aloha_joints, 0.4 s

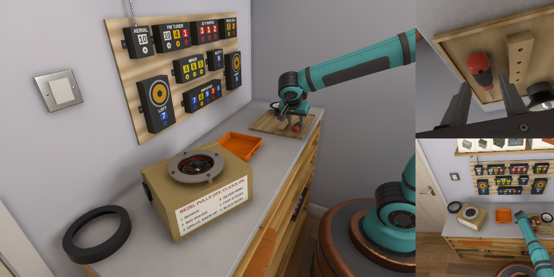R joints 4 -16 127 -34 75 107, 454 -147 882, -9 -54 -84, 99 -17 0, 40. Camera 377 824 1301, 43 -78 -46, -90 -43 -10
[0.063, -0.271, 2.211, -0.601, 1.317, 1.866, 0.36]

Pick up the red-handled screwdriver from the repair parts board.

[0.075, -0.251, 2.267, -0.643, 1.258, 1.909, 0.36]
